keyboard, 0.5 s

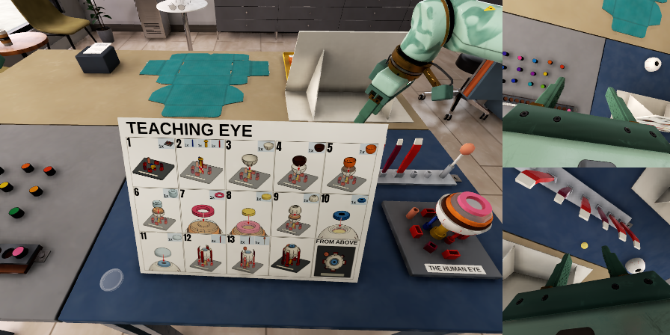R 275 325 465, -14 97 18, -75 1 -66, 57. L -424 147 353, 0 91 42, 100 2 -3, 77. Base. Camera 486, 0 74 67, 100 0 0

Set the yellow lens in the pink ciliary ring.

R> a34 f67 w71 i5 e28 j2
